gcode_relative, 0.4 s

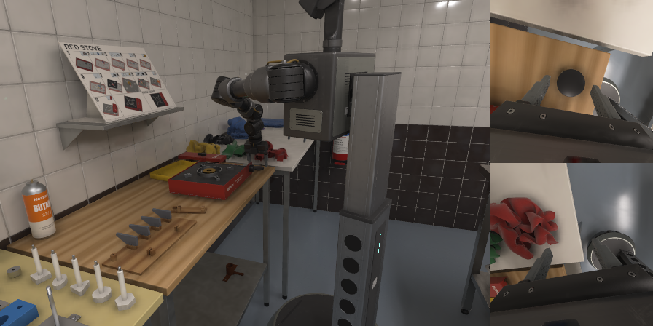R 403 -382 132, 16 -6 -98, -93 -34 -13, 76. L 484 -136 38, 8 -24 -97, -94 -33 0, 78. Camera -444 1059 513, 62 -73 -30, -77 -64 -2

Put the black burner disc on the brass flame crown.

T2 G91 G1 X-0.3 Y0.8 Z-10.2 A0.1 B0.0 C0.4 S77.6
